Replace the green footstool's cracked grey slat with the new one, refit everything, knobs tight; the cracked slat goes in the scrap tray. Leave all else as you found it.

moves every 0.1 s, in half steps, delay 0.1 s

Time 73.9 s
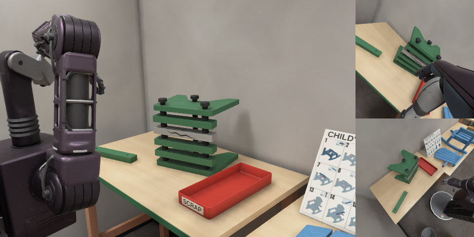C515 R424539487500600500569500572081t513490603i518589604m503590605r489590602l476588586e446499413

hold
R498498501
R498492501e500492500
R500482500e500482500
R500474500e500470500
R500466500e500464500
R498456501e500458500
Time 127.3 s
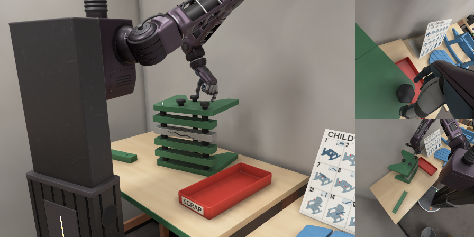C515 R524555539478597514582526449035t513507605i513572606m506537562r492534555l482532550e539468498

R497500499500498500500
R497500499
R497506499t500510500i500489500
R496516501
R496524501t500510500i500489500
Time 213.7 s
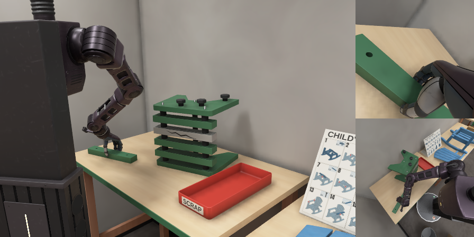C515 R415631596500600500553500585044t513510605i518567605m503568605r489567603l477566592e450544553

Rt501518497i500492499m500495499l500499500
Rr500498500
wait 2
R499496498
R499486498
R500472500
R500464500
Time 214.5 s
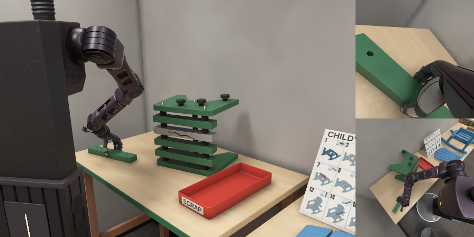C515 R415630596500600499553501585043t513511604i518567605m503567605r489567602l477566592e451544553

R499472498
hold
R497494499
hold
hold
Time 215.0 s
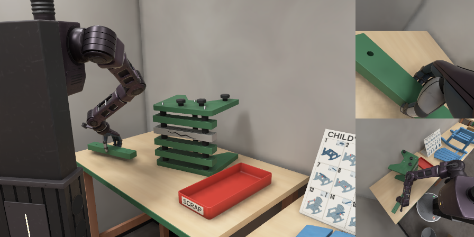C515 R415625596500600500553500585043t513511604i518567605m503567605r489567602l477566592e453542554

R510468515500494500500
R524436532500486500500e540448519
R537410547500478500500e555424523
R543402555500474500500e559416518
R550404568500470500500e558416511
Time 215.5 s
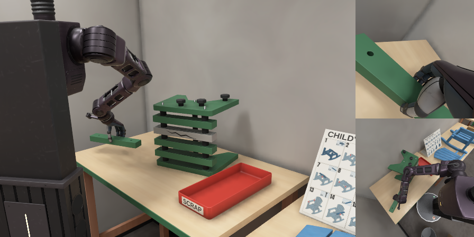C515 R420613603500600500543500590043t513511604i518567605m503567605r489567602l477566592e459533557

R554426574500470500500e546438502
R550492565500468500500e522484497
R538560551500468500500e493532493
R518600526500470500500e475572488
R504602509500476500500e471584476
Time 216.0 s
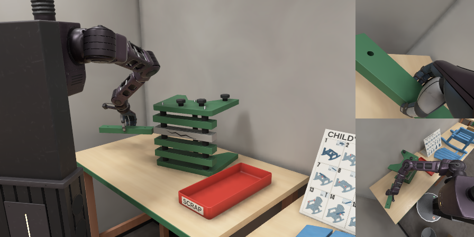C515 R432610619500600499517501599043t513511604i518567605m503567605r489567602l477566592e467524558

R498592497500482500500e469584473
R498576494502490499500
R498554494
R497536495
R496518498500500500500
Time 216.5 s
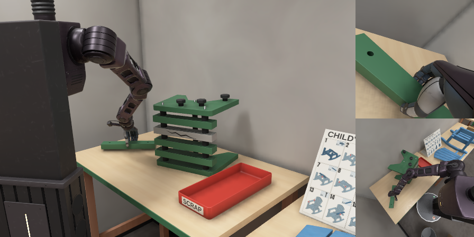C515 R433629620500600499506501600043t513511604i518567605m503567605r489567602l477566592e459541553

hold
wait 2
Rt499513499i499494500m501496500l499499500
R499496498t500504500i500498500m500499500r500499500l500499500
Rt500499500i500501500m500501500r500501500l500501500
R499488498t500497500i500503500m500503500r500504500l501504500
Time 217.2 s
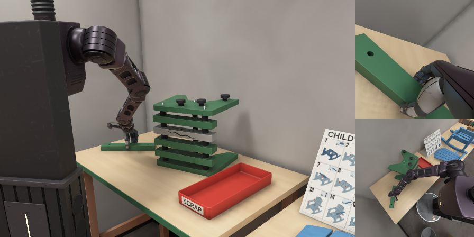C515 R432630620500600499506501600045t513510605i518568605m503568605r489567602l476565592e457543552

R499458498t500495500i500505500m500505500r500506500l501505500
R499424498t500491500i500508500m500508500r500508500l500511499
R497396499t500493500i500506500r500506500e561426514
R497380499t499497500e558414513
R498370497e555412508
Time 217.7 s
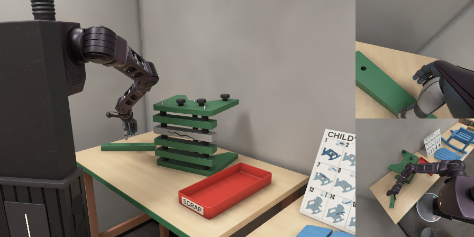C515 R432614620500600499506501600062t513502605i518576605m503576605r489576602l477577591e466534554

R498366497l500501500e547412504
R496364498e538408503
R497364499e528406502
R499368498e524412496
R498372497e521420492
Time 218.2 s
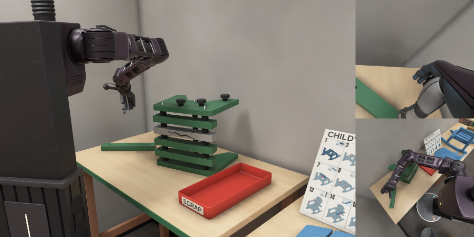C515 R432580620500600500506500600062t512502605i518576605m503577605r489577602l477578591e477511555

R496384498e515426490
R496404498
R497440499
hold
hold
